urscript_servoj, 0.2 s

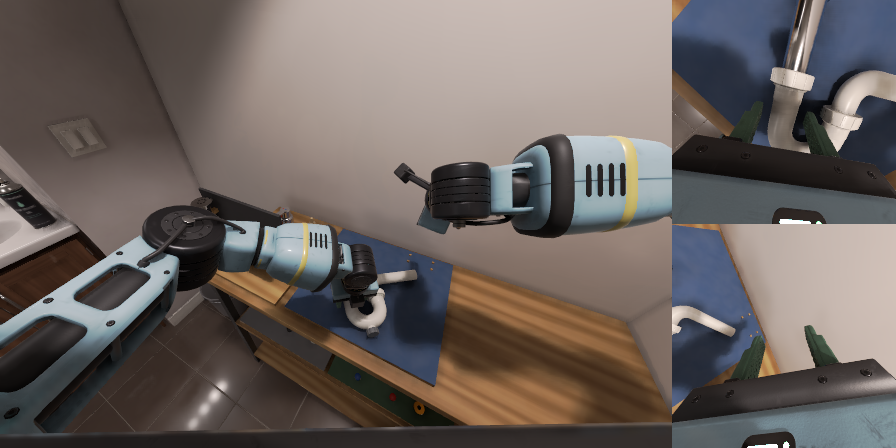R joints 120 43 -109 122 -130 87 23, 517 -226 1157, 74 -26 -62, 51 -38 77, 56. L joints 94 -2 -115 78 77 -65 -84, 453 -47 876, 20 3 -98, 17 -99 0, 58. Torso joints 512. Base. Camera 105 -1 1447, 77 -1 -64, -1 -100 0
servoj([2.1019, 0.7426, -1.9028, 2.1280, -2.2722, 1.5147, 0.3983]) # right
rq_move(124) # right
servoj([1.6359, -0.0273, -2.0089, 1.3649, 1.3473, -1.1359, -1.4633]) # left
rq_move(121) # left
set_torso([0.512])
set_base([0.000, 0.000, 0.0000])

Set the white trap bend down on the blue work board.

servoj([1.7015, 0.0004, -1.9618, 1.4410, 1.3843, -1.1941, -1.4510]) # left
set_base([0.000, 0.000, -0.0001])
